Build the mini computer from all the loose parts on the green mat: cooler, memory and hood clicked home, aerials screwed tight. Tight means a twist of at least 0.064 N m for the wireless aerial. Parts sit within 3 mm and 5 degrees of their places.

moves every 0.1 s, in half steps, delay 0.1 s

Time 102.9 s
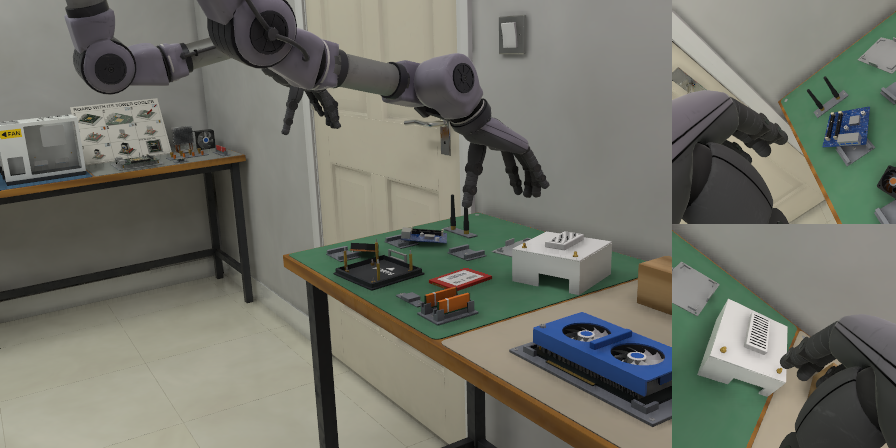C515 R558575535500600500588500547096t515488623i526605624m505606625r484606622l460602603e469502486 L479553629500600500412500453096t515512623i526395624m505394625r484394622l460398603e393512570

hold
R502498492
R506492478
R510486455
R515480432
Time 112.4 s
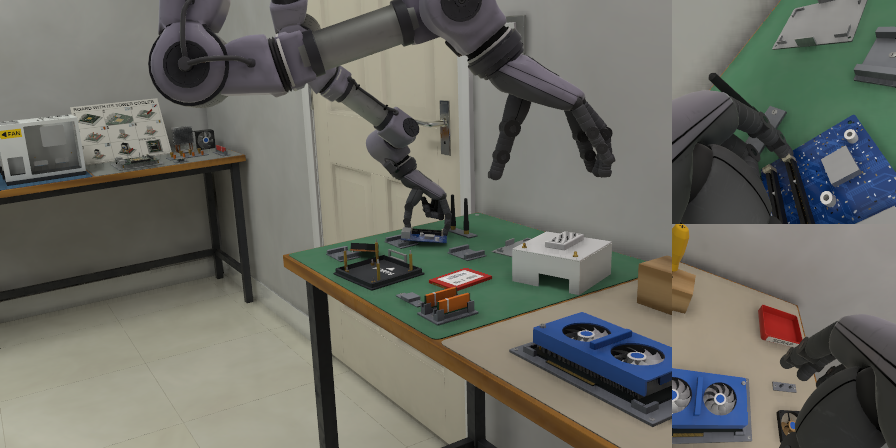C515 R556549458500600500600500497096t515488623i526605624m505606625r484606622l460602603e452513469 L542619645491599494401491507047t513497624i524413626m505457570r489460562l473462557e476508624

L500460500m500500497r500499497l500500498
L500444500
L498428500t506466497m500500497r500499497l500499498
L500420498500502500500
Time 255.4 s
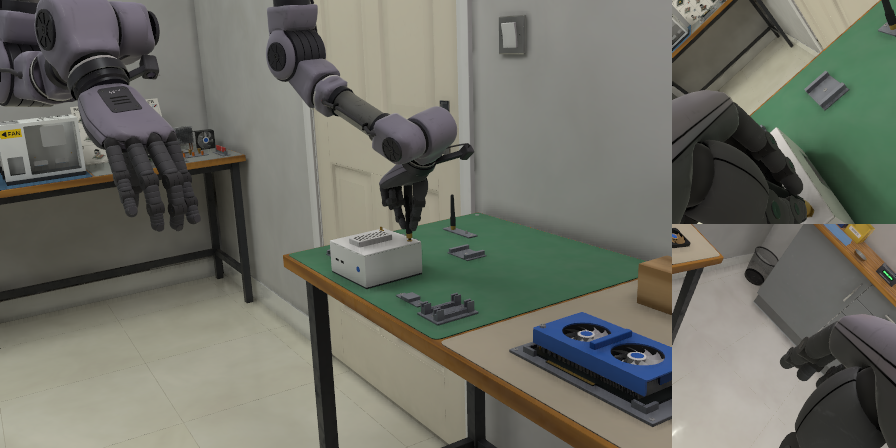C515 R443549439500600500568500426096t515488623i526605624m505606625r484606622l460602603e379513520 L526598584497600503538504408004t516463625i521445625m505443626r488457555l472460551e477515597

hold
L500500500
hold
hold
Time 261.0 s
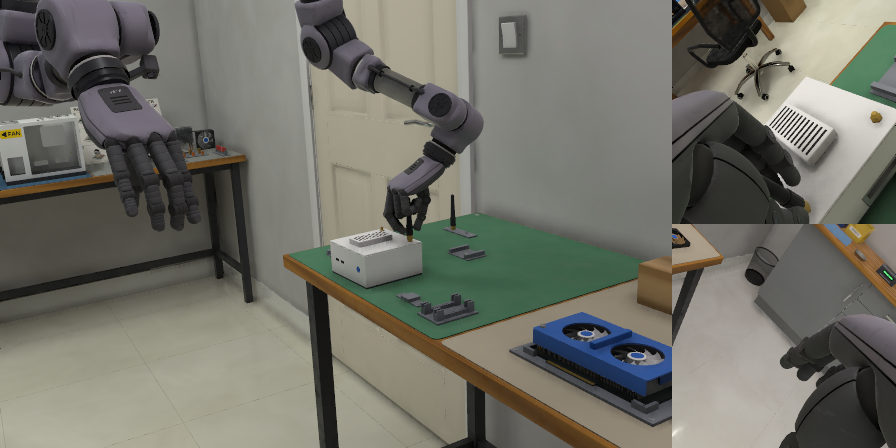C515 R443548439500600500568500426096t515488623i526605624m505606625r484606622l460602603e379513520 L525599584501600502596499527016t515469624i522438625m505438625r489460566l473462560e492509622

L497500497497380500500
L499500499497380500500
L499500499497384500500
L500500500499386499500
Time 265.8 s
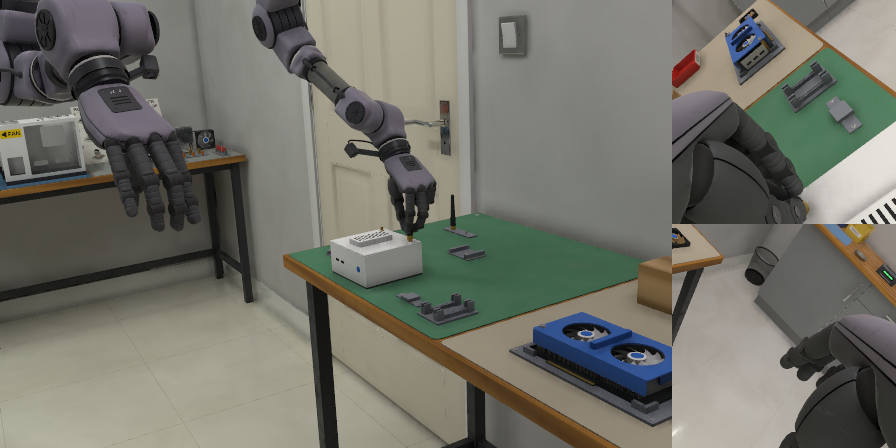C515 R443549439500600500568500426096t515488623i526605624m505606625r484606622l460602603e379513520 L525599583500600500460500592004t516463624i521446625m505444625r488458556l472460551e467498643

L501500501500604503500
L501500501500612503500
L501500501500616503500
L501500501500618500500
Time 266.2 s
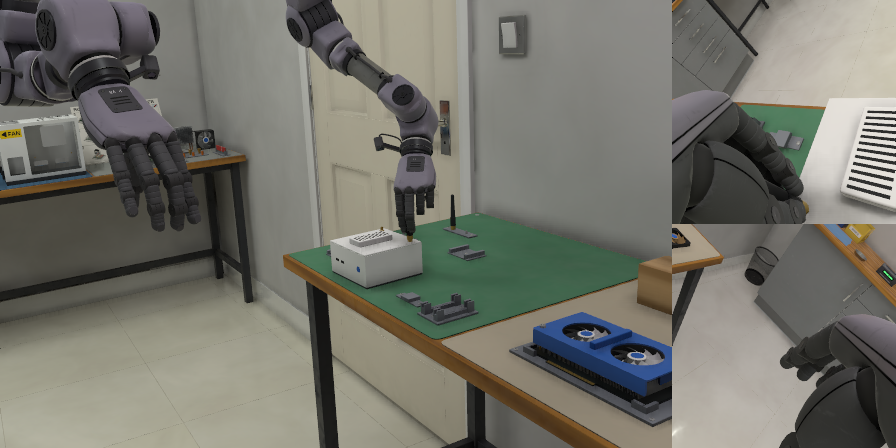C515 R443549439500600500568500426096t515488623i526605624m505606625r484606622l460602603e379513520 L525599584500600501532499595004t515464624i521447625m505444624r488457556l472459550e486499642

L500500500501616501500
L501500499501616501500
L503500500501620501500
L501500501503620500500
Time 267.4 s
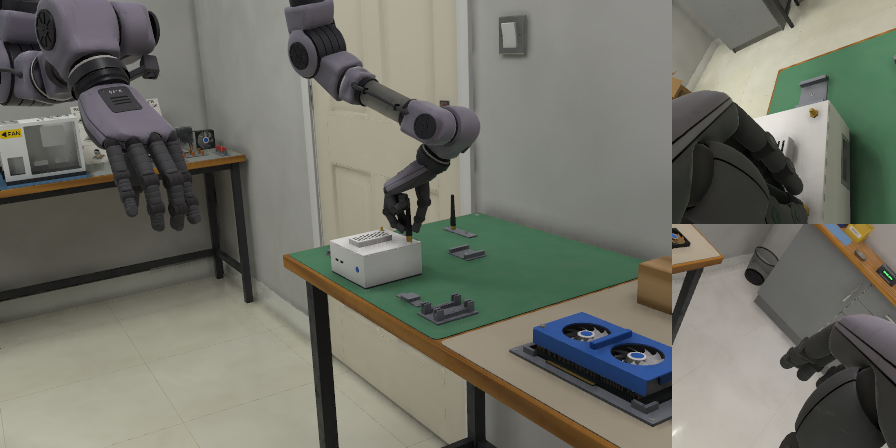C515 R443549439500600500568500426096t515488623i526605624m505606625r484606622l460602603e379513520 L526599584500600500587500451008t515467624i521445625m505442625r488457556l472459550e486513605

Lt500503500m500498500
L500500500500488500500t500501500i500496500r500501503l500501503
L500500497500466500500t500499500i500496500r500502506l500501504
L499498499500434500500m500499500r500503507l500501504
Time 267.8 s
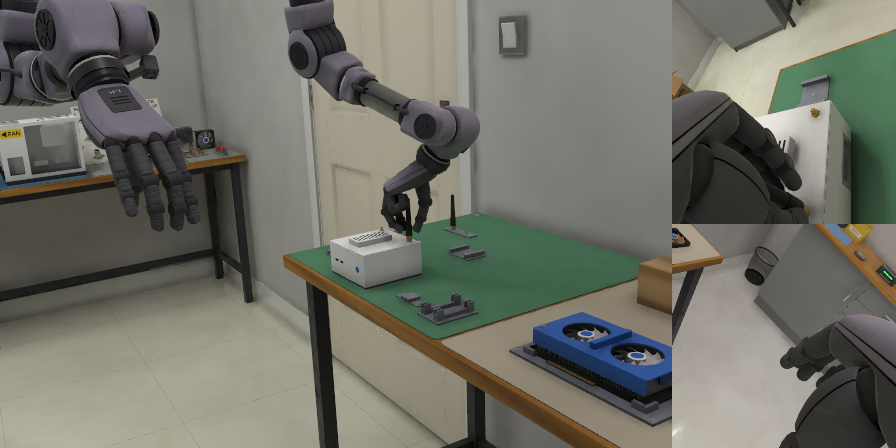C515 R443548439500600500568500426096t515488623i526605624m505606625r484606622l460602603e379513520 L525599584500600501589500454015t515470624i521441625m505439625r488457556l472460551e487513605

L500500500500406500500r500502506l500501505
L499500501500388500500i500499500r500501504
L497498500499384499500r500500503l500501504
L497498500497384500500l500501502
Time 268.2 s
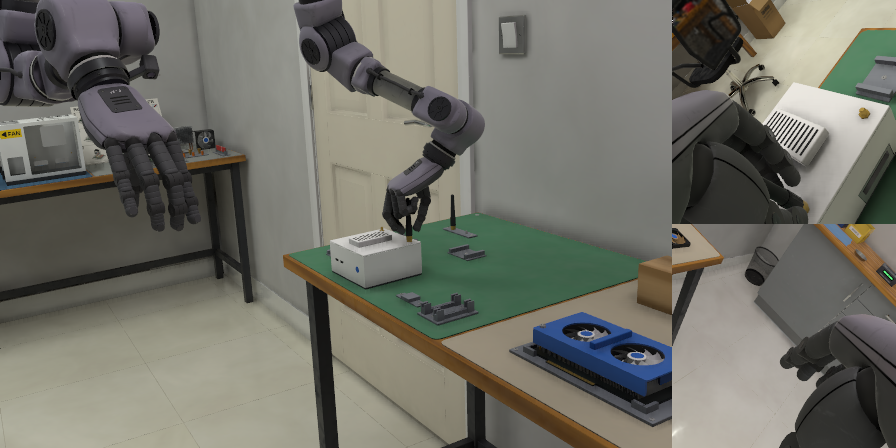C515 R443549439500600500568500426096t515488623i526605624m505606625r484606622l460602603e379513520 L525599584500600502599499515016t515469624i522438625m505438625r489460564l473461557e492510619

L497500500497380500500t500500501l500501502
L499500499497384500500
L499500499497382500500
L500498500497384500500
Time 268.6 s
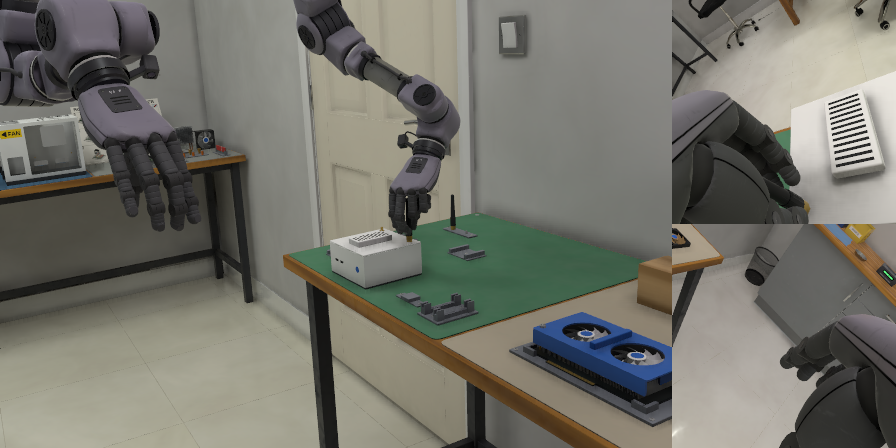C515 R443548439500600500568500426096t515488623i526605624m505606625r484606622l460602603e379513520 L525599583499600502553499585016t515469624i522438625m505438625r489460566l473462559e489501638

L500498500499386499500
L499500499499398499500
L500500497499418496500
L500500497500428497500
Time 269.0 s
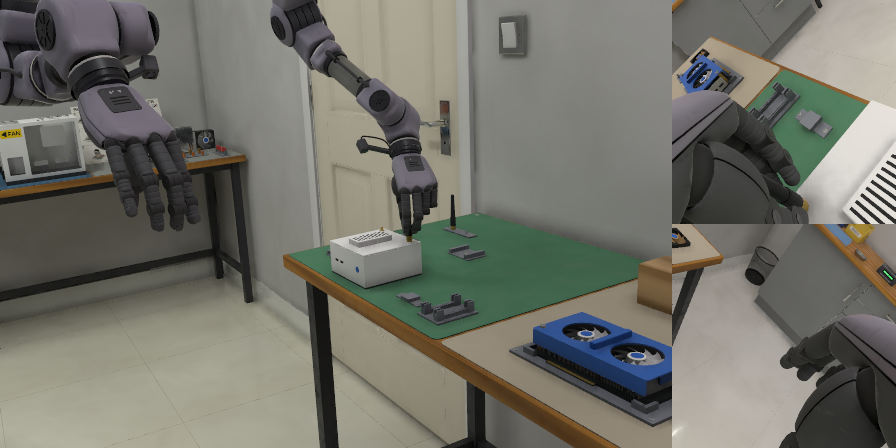C515 R443549439500600500568500426096t515488623i526605624m505606625r484606622l460602603e379513520 L525599583498600500475499597016t515469625i522438625m505438625r489460566l473462560e473498644

L500500497500434497500
L501500499500440497500
L499500499500446497500
L499500499501450499500
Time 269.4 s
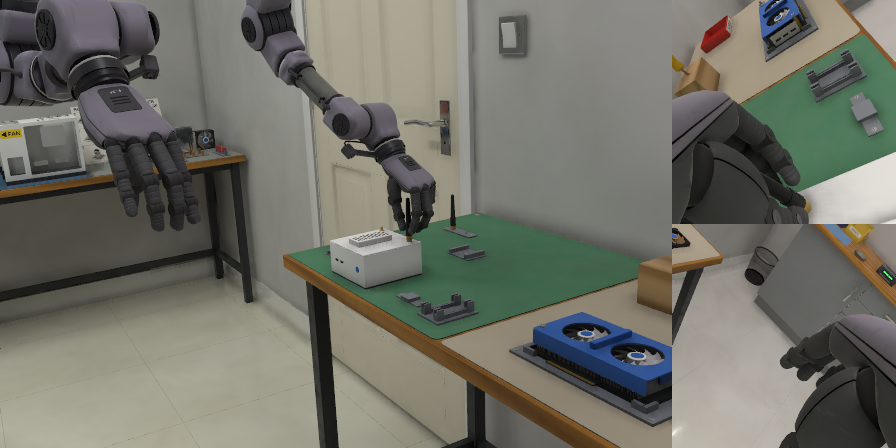C515 R443548439500600500568500426096t515488623i526605624m505606625r484606622l460602603e379513520 L525599583498600499432499573016t515469625i522438625m505438625r489460566l473462560e459500638

L497500497501452499500
L500500497500448497500
L501500499499432499500
L503500497499416499500
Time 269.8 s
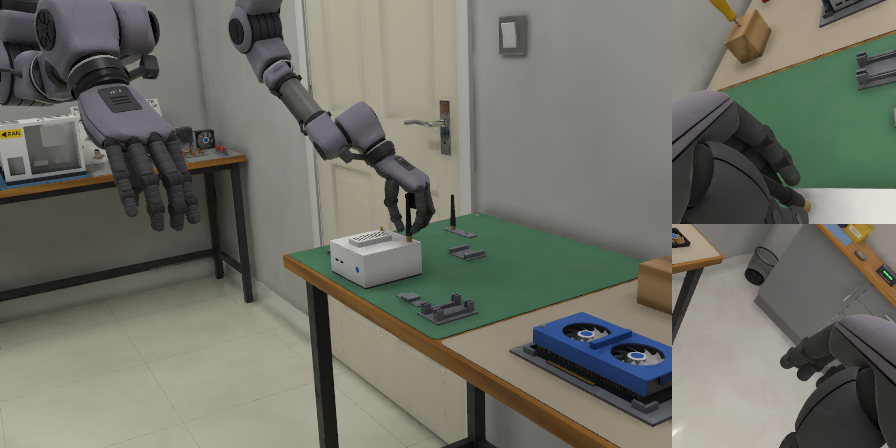C515 R443549439500600500568500426096t515488623i526605624m505606625r484606622l460602603e379513520 L525599583499600500410499543016t515469625i522438625m505438625r489460566l473462560e454501633

L503498497499400499500
L504498499500392500500
L503500500500384500500
L501500499501384501500
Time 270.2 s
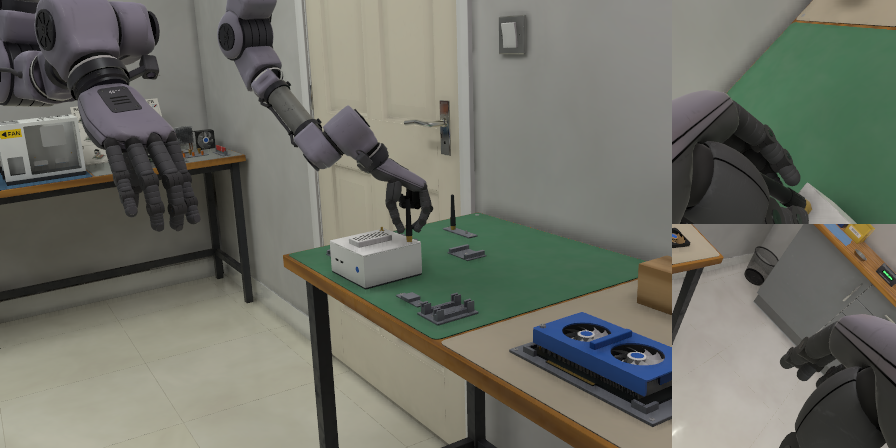C515 R443549439500600500568500426096t515488623i526605624m505606625r484606622l460602603e379513520 L526599583500600499403500474016t515469625i522438625m505438625r489460566l473462560e450505620

L500500500501384501500t500496500i500502501m500503501
L501500501501382501500t500494500i500504501m500504501
L501500501501380501500i500505500m500505500
L501500501503382503500t501499499i499507499m500506499
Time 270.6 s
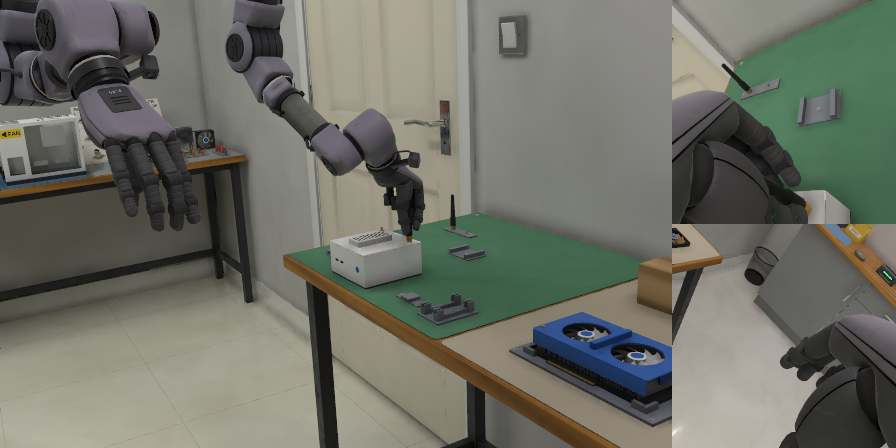C515 R443548439500600500568500426096t515488623i526605624m505606625r484606622l460602603e379513520 L526599583502600498457499410012t514466625i522439626m505440626r489460566l473462560e457511604

L501500501501394504500t501500499i499507499m500506499
L501498501500420503500i500504500m500505500
Lt501493498i500501499m500501499
L499500499500514503500t501486496i500502498m500503497r500500498l500500498
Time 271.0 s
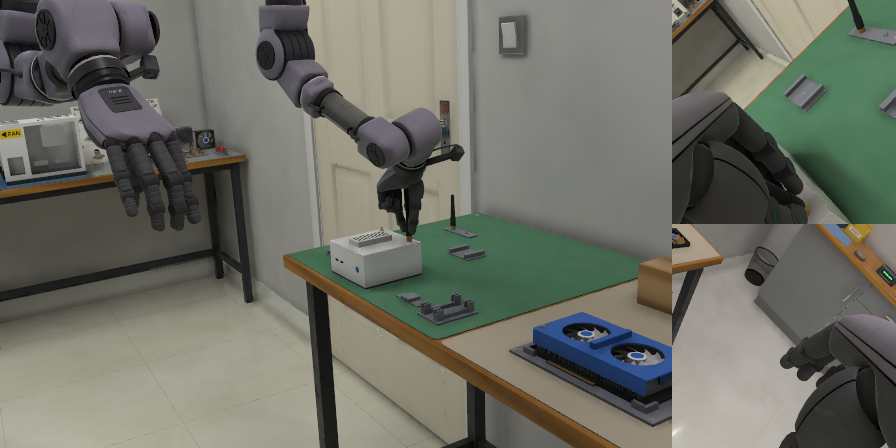C515 R443549439500600500568500426096t515488623i526605624m505606625r484606622l460602603e379513520 L526599584502600500530500405008t514468625i521446626m505444626r489460566l473462560e472514598

L499502499500560503500t502481494i500505497m500506495r500500497
L499502499500594500500t501484495l500500497
L499500501500612500500t501485495m500508496r500500497
L499500501500616500500r500500497l500500498
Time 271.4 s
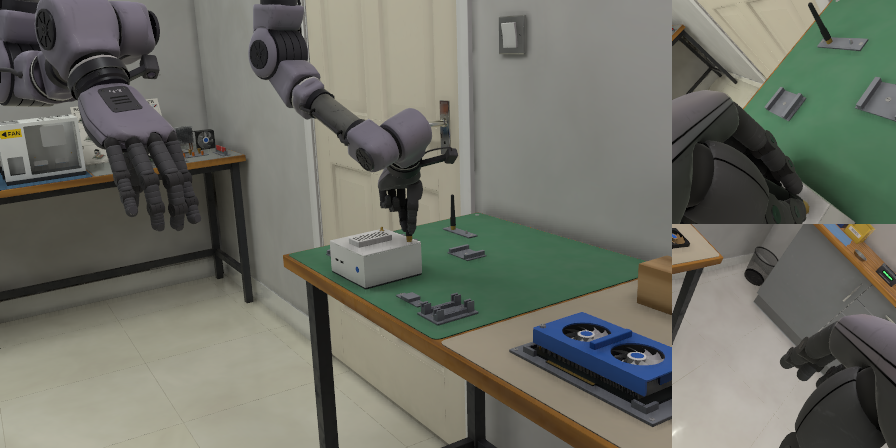C515 R443548438500600500568500426096t515488623i526605624m505606625r484606622l460602603e379513520 L526599583501600500495500400004t515463624i521445624m505443625r489460563l473462558e465513599

L499500501500618500500t500486495l500500498
L497500500500620500500r500500497l500500498
L499500501500618500500
L499500501499618499500r500499497l500499498
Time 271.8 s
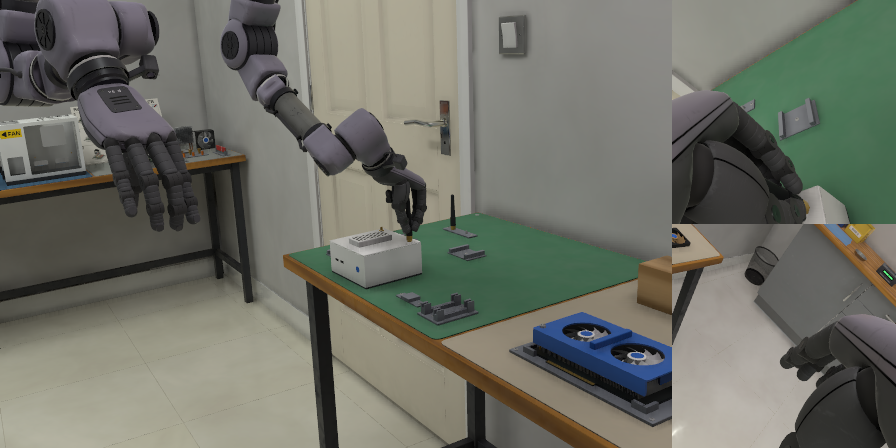C515 R443549439500600500568500426096t515488623i526605624m505606625r484606622l460602603e379513520 L526599583500600500421500438004t515463624i521445624m505444625r489460560l473462555e452508611

L499500501497614500500
L499500501497608500500
L499500501497596500500t499486495m500509496r500499499l500499498
L499498501500578500500
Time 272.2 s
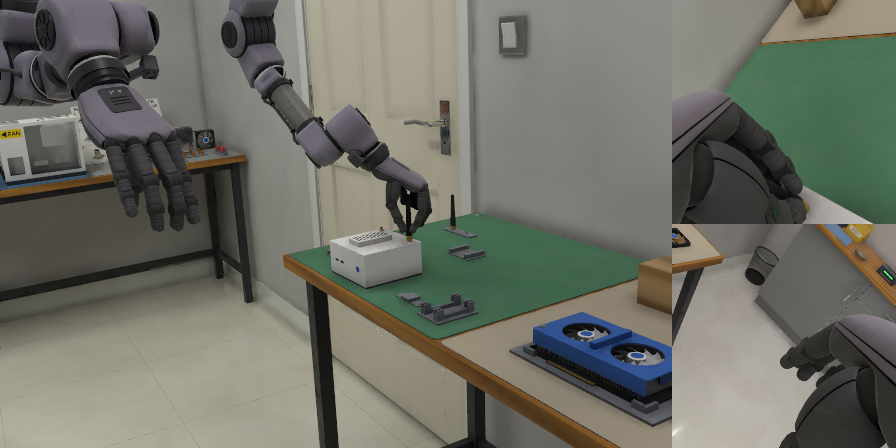C515 R443549439500600500568500426096t515488623i526605624m505606625r484606622l460602603e379513520 L525599583500600500401500516004t515463624i521445624m505444625r488459557l473461553e452502628

L501498501500560500500
L501500501497550500500r500499499l500499499
L501500501499550499500
L501500501500552500500
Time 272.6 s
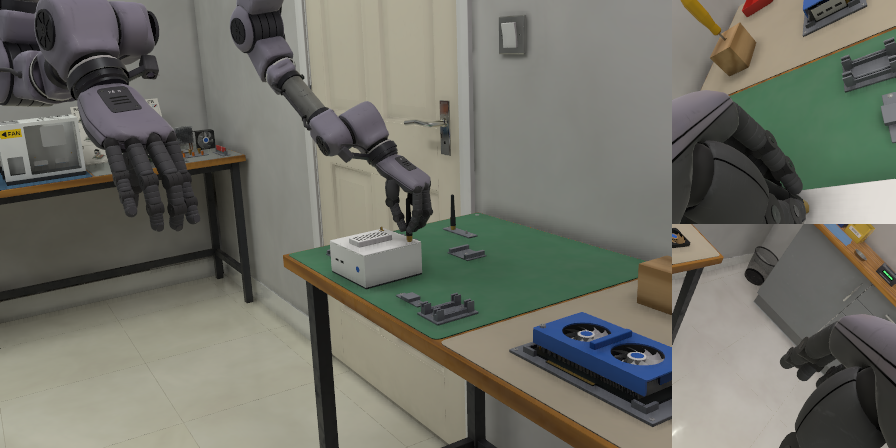C515 R443548439500600500568500426096t515488623i526605624m505606625r484606622l460602603e379513520 L525599583499600500420500561004t515463624i521445624m505444625r488458556l472460551e455500635

L501500501500558500500
L501500501500564500500
L500500500499566501500
L500500500500576503500t498486495
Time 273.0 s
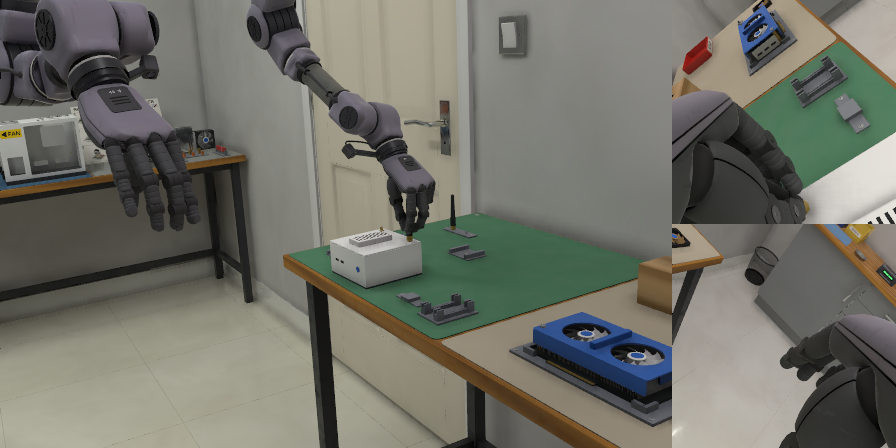C515 R443549439500600500568500426096t515488623i526605624m505606625r484606622l460602603e379513520 L525599583500600500447500585004t515463624i521445624m505443625r488457556l472460551e465499642

L501500501500594503500
L501500501499606501500
L501500501499616501500
L500500500500618503500
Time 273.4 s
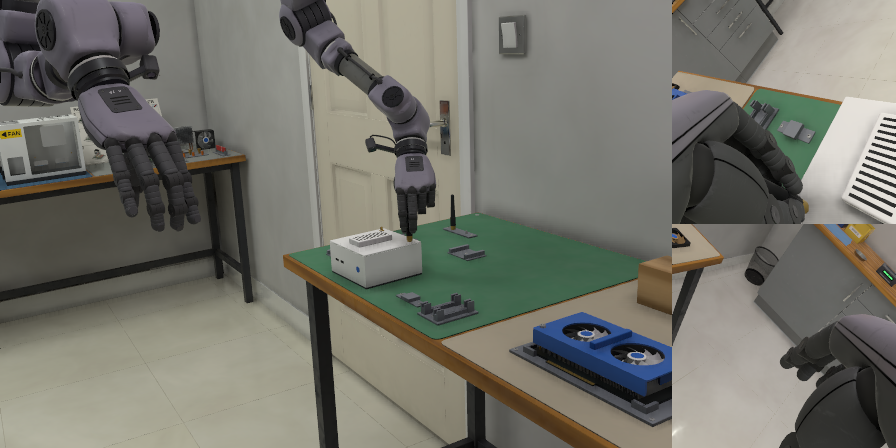C515 R443549439500600500568500426096t515488623i526605624m505606625r484606622l460602603e379513520 L525599584500600501516499599004t514463624i521445624m505443625r488457556l472460551e482498644

L503500500500618503500
L503500500501616501500
L501500499501616501500
L501500499501616501500
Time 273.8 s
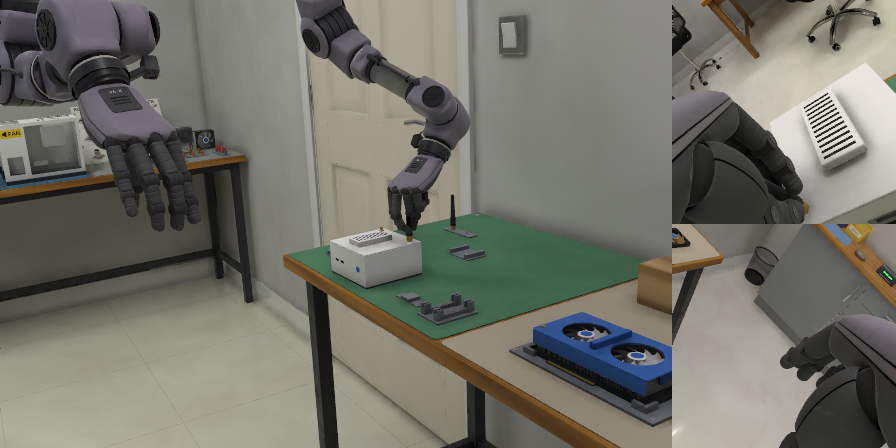C515 R443549439500600500568500426096t515488623i526605624m505606625r484606622l460602603e379513520 L525599584501600500586499551004t514463624i521446624m505443625r488457556l472460551e492506629

L501500499501618501500
L500500500503606500500t500493498i500502499m500505497
L499500499503582500500t501500500i500500501m500501500
L497498500503554500500t500501500i500499500m500499500
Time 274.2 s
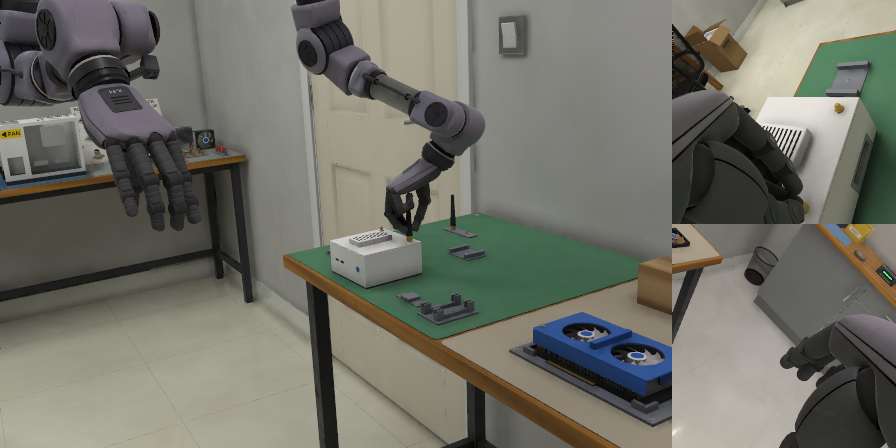C515 R443548439500600500568500426096t515488623i526605624m505606625r484606622l460602603e379513520 L526599584501600499596499472004t514463624i521446624m505443625r488457556l472460551e489512610

L497500500503524500500i500499500
Lt499500500m500498500
L500500500t499500499i500498500m500498500
Lt499502499i500496500m500496500
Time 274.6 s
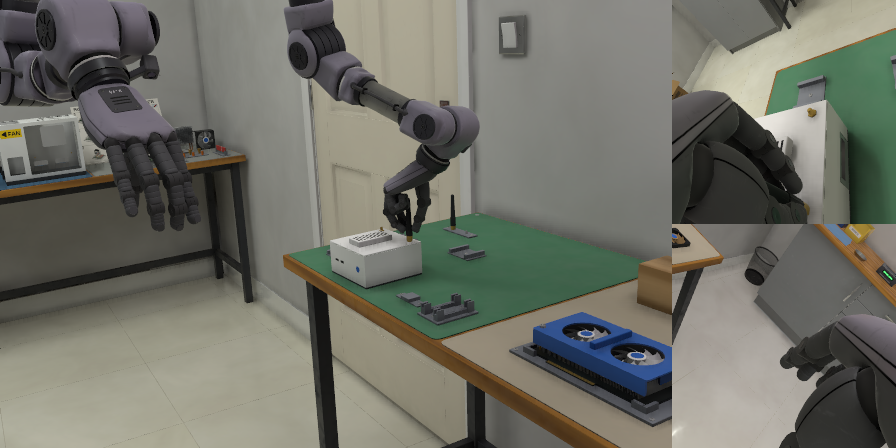C515 R443549439500600500568500426096t515488623i526605624m505606625r484606622l460602603e379513520 L526599584501600500586500450008t515466624i521445625m505442625r488457556l472460551e486514605

Lt499502499m500497500
L499500499500492500500
L499500499499472501500
L500500500499444501500
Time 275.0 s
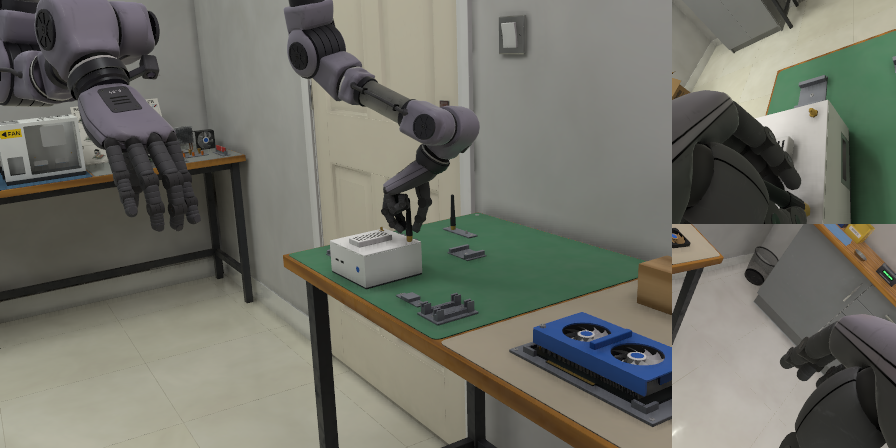C515 R443548439500600500568500426096t515488623i526605624m505606625r484606622l460602603e379513520 L525599584500600500588500452014t514468624i522441625m505438625r488457556l472460551e486513605

L499500501500414500500
L499500501500394500500t501500501i500499500r500501503l500501503
L499500501499382501500i500498501m500499500r500502506l501502505
L497498500499382501500i500498501r500503507l501502506
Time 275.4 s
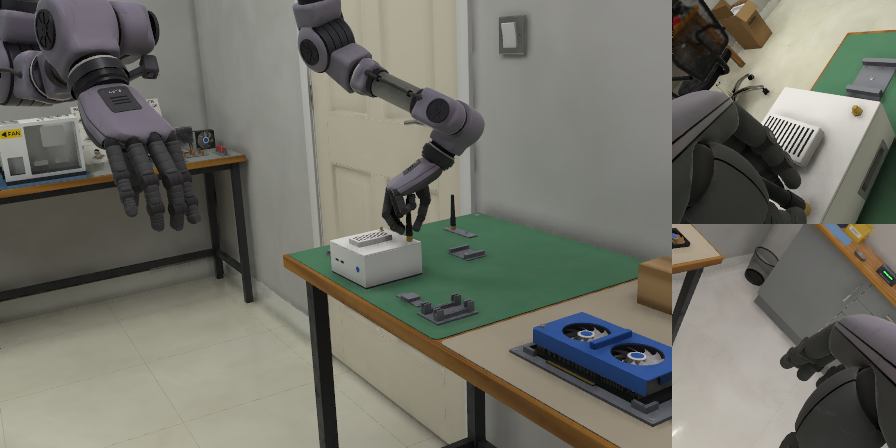C515 R443548439500600500568500426096t515488623i526605624m505606625r484606622l460602603e379513520 L525599584501600501600499507014t514469624i522441625m505438625r488457556l472460551e492510617

L497498500497380500500i500498500r500502506l500501505
L496498499497382500500i500499500r500500504
L499500499497382500500r500500503l500500502
L499500499499382499500
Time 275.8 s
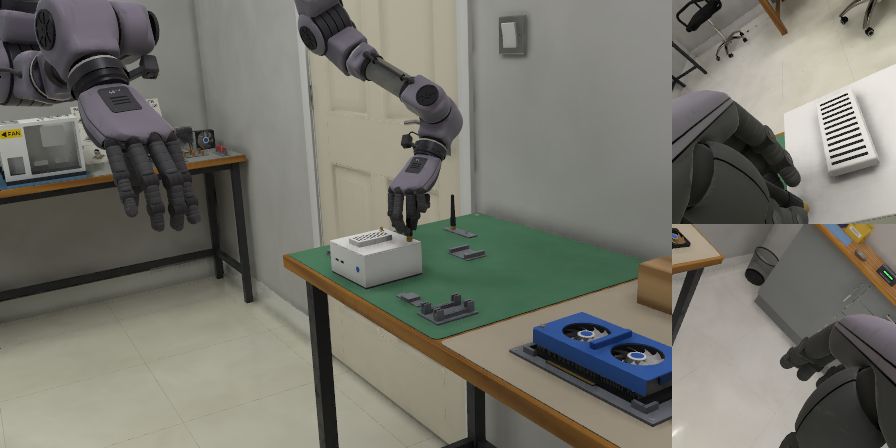C515 R443549439500600500568500426096t515488623i526605624m505606625r484606622l460602603e379513520 L525599584500600501559499581016t514469624i522438625m505437625r489460564l473462558e490502637

L499500499499386499500r500500501
L499498499497394497500
L500498497497410497500
L500498497499428499500
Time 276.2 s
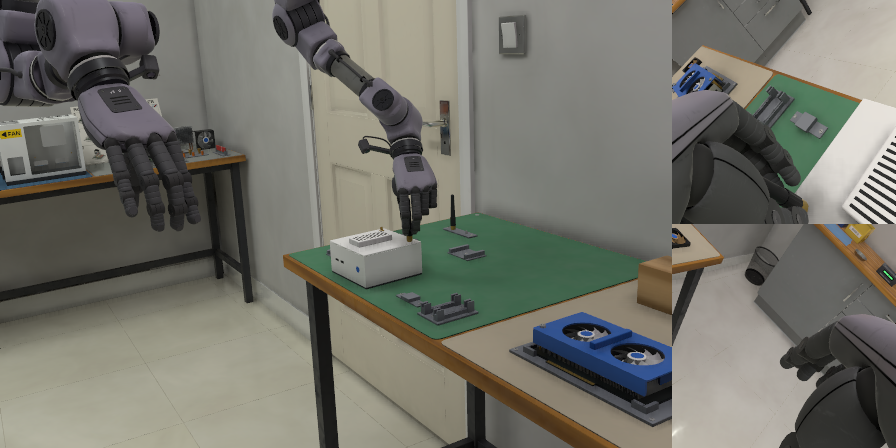C515 R443549439500600500568500426096t515488623i526605624m505606625r484606622l460602603e379513520 L525599584499600501489499599016t514469624i522438625m505437625r489460566l473462559e474498645

L503500497500434497500
L501500499500440497500
L499500499500446497500
L500500500501450499500
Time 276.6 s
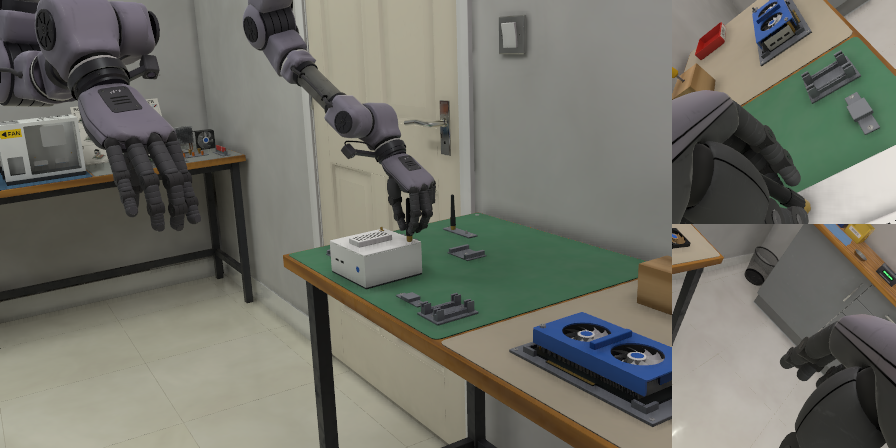C515 R443548439500600500568500426096t515488623i526605624m505606625r484606622l460602603e379513520 L525599583499600499435500576016t514469624i522438625m505437625r489460566l473462559e460499639

L500500497501452499500
L500500494500454497500
L499500496499444499500
L501500499499420499500
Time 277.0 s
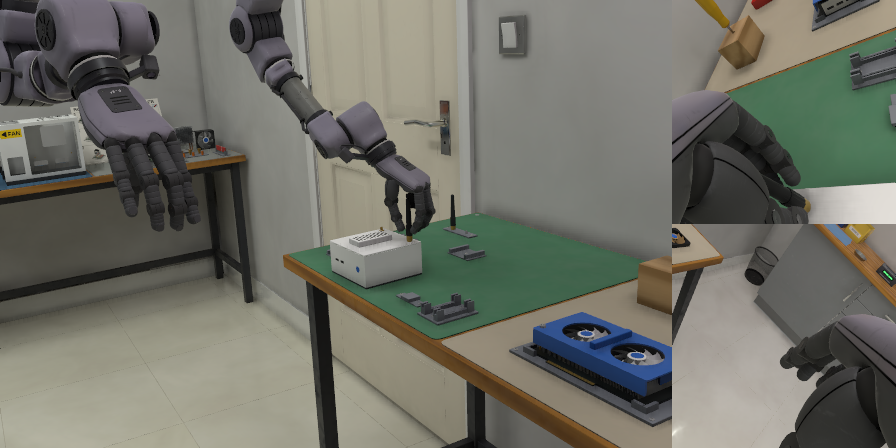C515 R443549439500600500568500426096t515488623i526605624m505606625r484606622l460602603e379513520 L525599583500600500413500549016t514469624i522438625m505437625r489460566l473462559e454501633

L504498499499400499500
L504498499500390500500
L503500500500384500500
L501500499501382499500
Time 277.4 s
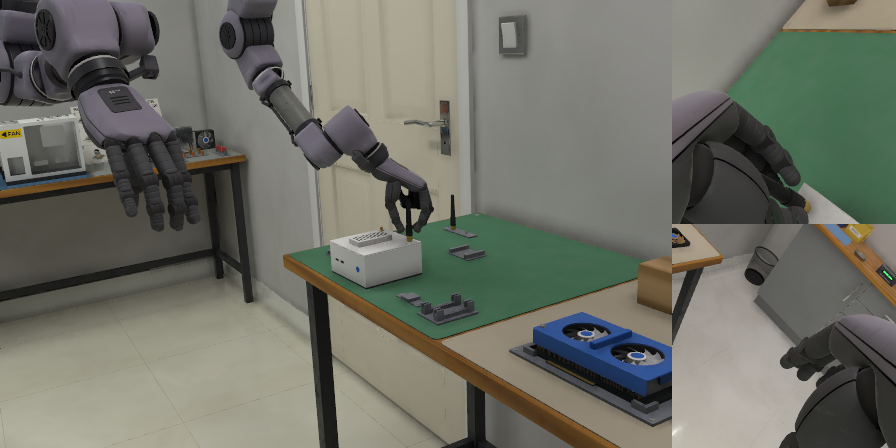C515 R443549439500600500568500426096t515488623i526605624m505606625r484606622l460602603e379513520 L526599583500600499401500483016t514469624i522438625m505437625r489460566l473462559e450504622

L501500501503382500500t501498500i500502500m500502500
L501500501501382501500t501495500i500505500m500505500
L501500501500384503500m500505500
L500500500500382503500t500499500i499505500m500505500
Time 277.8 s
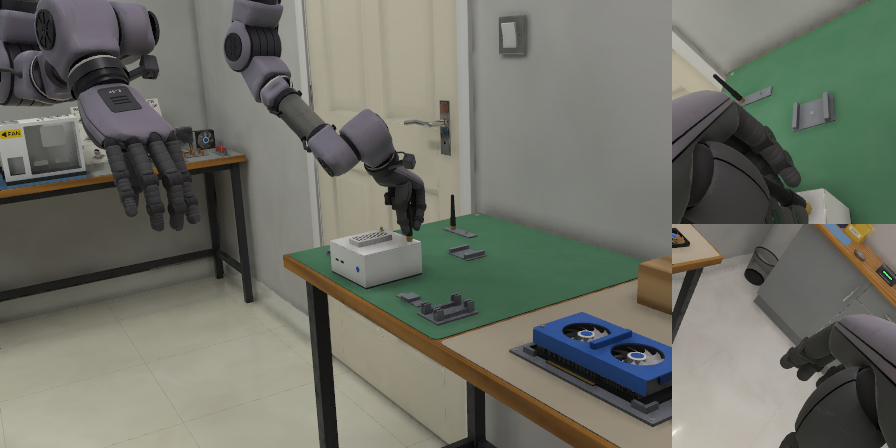C515 R443548439500600500568500426096t515488623i526605624m505606625r484606622l460602603e379513520 L526599583501600499440500420014t515468624i522439625m505438625r489460566l473462559e456511605

L501498501501386504500t500501500i499505500m500505500
L501498501501408504500i500502500m500505500
L500500500500440503500i500500499m500506500
L499502499500492503500t501493498i500503498m500502498
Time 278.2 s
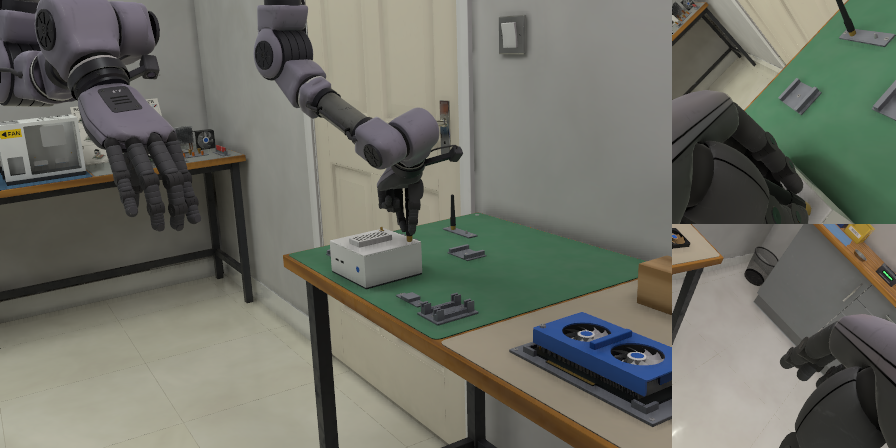C515 R444548439500600500568500426096t515488623i526605624m505606625r484606622l460602603e379513520 L526599584501600500526500403008t515468625i521444626m505444626r489460566l473462559e472514598

L500500497500542503500t501487496i499506498m500504497r500500498l500500498
L500500497500582500500t501484495i499508498m500505496r500500497
L499500499500606500500t501488496i499507498l500500497
L499500499500618500500t501487496i499508497m500507496r500500497
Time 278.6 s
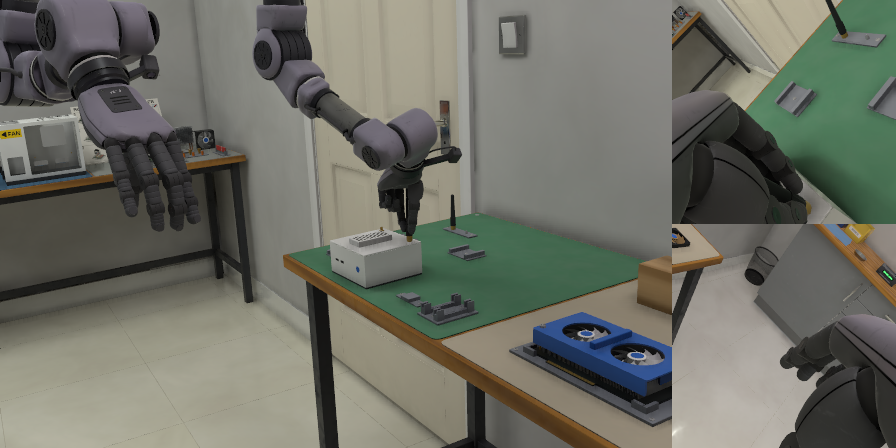C515 R443548439500600500568500426096t515488623i526605624m505606625r484606622l460602603e379513520 L526599584500600500514500401006t515465624i521445625m505445626r489460565l473462558e468514599

L499500499500618500500t501485496i499509497r500500497l500500498
L499500499499616499500t501485495l500500498
L499500499499618499500r500500497l500500498
L497500500499618499500l500499498
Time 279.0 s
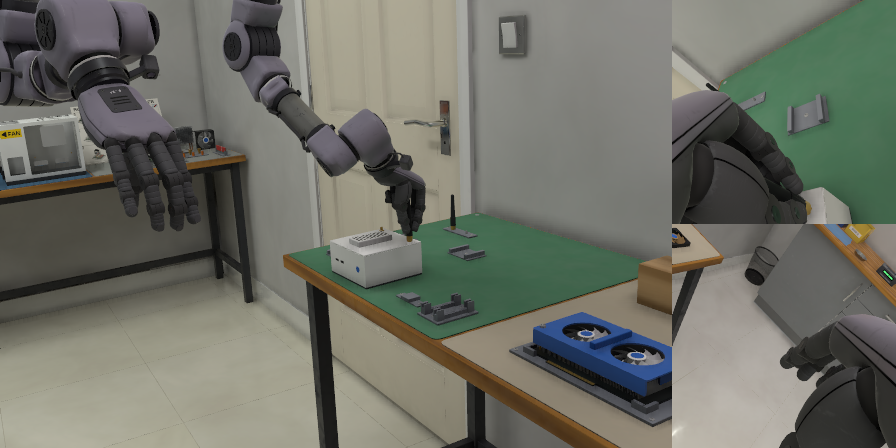C515 R443548439500600500568500426096t515488623i526605624m505606625r484606622l460602603e379513520 L526599583500600501427501432005t515465624i521445625m505446625r489460561l473462555e453509610

L497500500499616501500
L497500500499614501500i499509496m500507497r500499498l500499498
L496500501497610500500
L496500501497588500500
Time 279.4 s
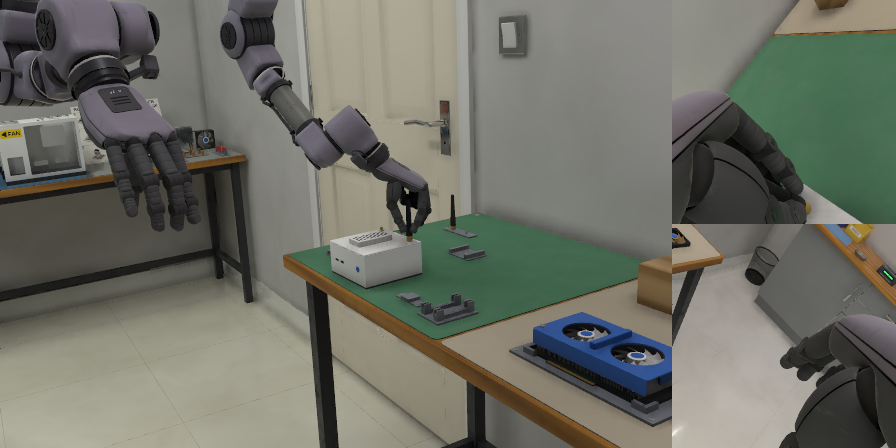C515 R443549439500600500568500426096t515488623i526605624m505606625r484606622l460602603e379513520 L526599583500600501400500509004t515465624i521446625m505445625r489460558l473461553e451503627

L497500503499564501500r500499499l500499499
L499500501499550501500
L499500501500546500500
L499500501500546500500r500499499
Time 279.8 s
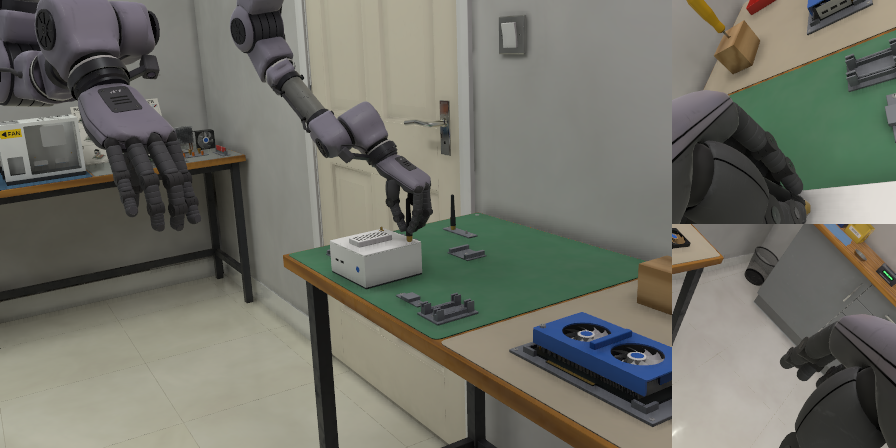C515 R443548439500600500568500426096t515488623i526605624m505606625r484606622l460602603e379513520 L525599583500600500419500559004t515465624i521445625m505445625r488458557l472460551e455500635

L499500501500554500500t501487496m500506497
L497500503500560500500t501489496i499508497
L499500501500562500500t501487496i499509497
L499500501501568501500t501485495i499510496m500507497
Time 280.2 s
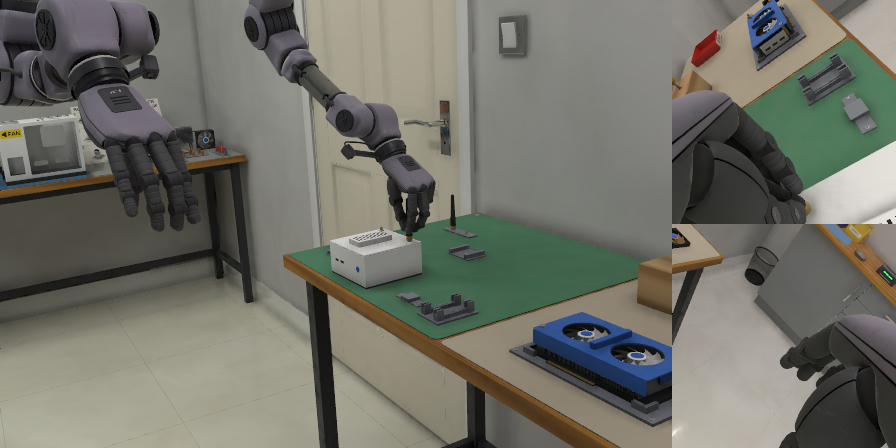C515 R443548439500600500568500426096t515488623i526605624m505606625r484606622l460602603e379513520 L525599583500600500447501585005t515465624i521445625m505445625r488457556l472460551e463499641

L497500503501582501500
L497500503500596503500t502485495
L500500503500610503500
L500500503500616503500
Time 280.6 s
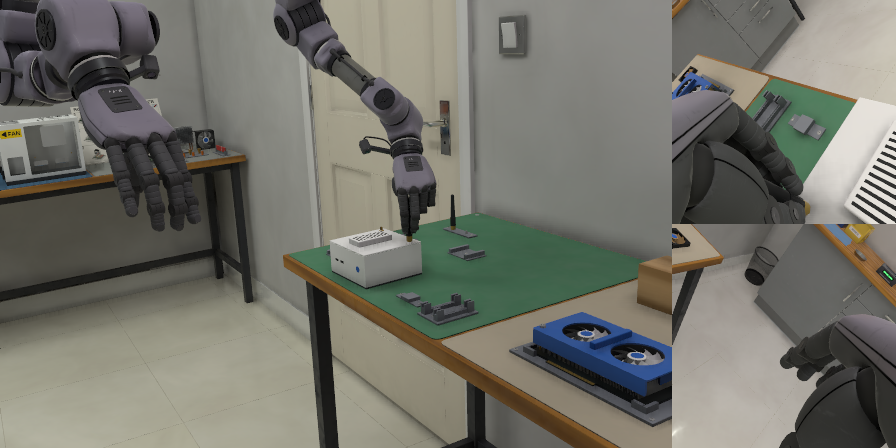C515 R443549439500600500568500426096t515488623i526605624m505606625r484606622l460602603e379513520 L525599583501600500503500600004t514465624i521446625m505445625r488457556l472460551e479498645

L500500503500618503500
L501500504501618501500
L503500503501618501500
L501500501503618500500
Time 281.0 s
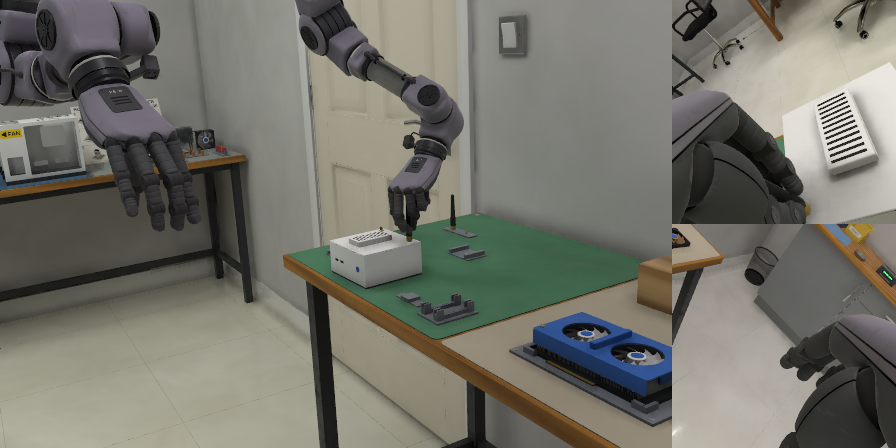C515 R443549439500600500568500426096t515488623i526605624m505606625r484606622l460602603e379513520 L525599584500600499578500563004t514465624i521446625m505445625r488457556l472460551e492504633

L501500501503618500500
L503500500503614500500t502488496i499507497m500505497
L503500500504596501500t501495499i500503499m500502499
L501500499504570499500t499500500i500499500m500499500
